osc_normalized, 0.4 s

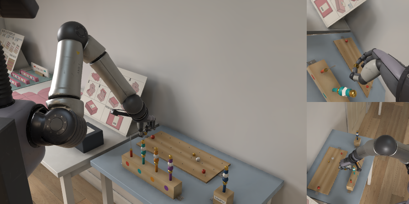R 417 -312 139, 0 0 -100, 94 -34 0, 6, tips 14 24 90, 15 49 92, 5 36 59, -8 34 53. Base. Camera -625 -527 764, 90 16 -41, 17 -99 -1

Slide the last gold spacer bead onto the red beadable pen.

[-0.075, 0.205, 0.069, -0.010, -0.007, 0.092, 0.89, 0.000, 0.000, 0.000, 0.000, 0.000, 0.000, 0.000, 0.000, 0.000, 0.000, 0.000, 0.000, 0.000, 0.000, 0.000]
